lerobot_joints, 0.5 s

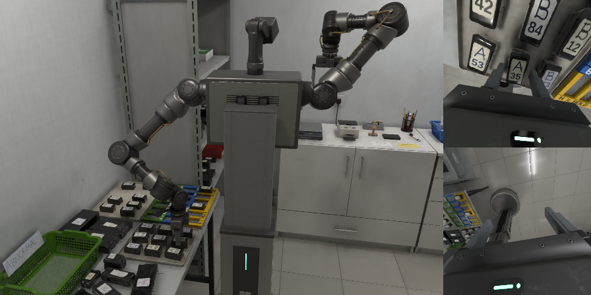R joints -17 137 55 132 -73 50 170, 339 -307 1389, 0 0 -100, 0 -100 0, 110. L joints -26 49 -101 113 61 -50 -41, -103 293 796, 0 0 -100, 100 9 0, 52. Torso joints 905. Base. Camera -1336 -99 1729, 91 15 -37, 16 -99 -1
{"right_j1.pos": -16.5, "right_j2.pos": 136.5, "right_j3.pos": 55.0, "right_j4.pos": 132.0, "right_j5.pos": -73.1, "right_j6.pos": 50.3, "right_j7.pos": 169.9, "right_grip.pos": 100, "left_j1.pos": -25.9, "left_j2.pos": 49.1, "left_j3.pos": -101.0, "left_j4.pos": 112.9, "left_j5.pos": 61.3, "left_j6.pos": -50.1, "left_j7.pos": -40.6, "left_grip.pos": 48, "t1.pos": 905.4, "forward.pos": 0.0, "left.pos": 0.0, "turn_left.pos": 0.0}

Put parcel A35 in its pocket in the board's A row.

{"right_j1.pos": -16.5, "right_j2.pos": 136.5, "right_j3.pos": 55.1, "right_j4.pos": 132.0, "right_j5.pos": -73.1, "right_j6.pos": 50.3, "right_j7.pos": 169.9, "right_grip.pos": 100, "left_j1.pos": -24.9, "left_j2.pos": 48.8, "left_j3.pos": -100.7, "left_j4.pos": 110.7, "left_j5.pos": 57.8, "left_j6.pos": -49.9, "left_j7.pos": -37.0, "left_grip.pos": 31, "t1.pos": 905.4, "forward.pos": 0.0, "left.pos": 0.0, "turn_left.pos": 0.0}
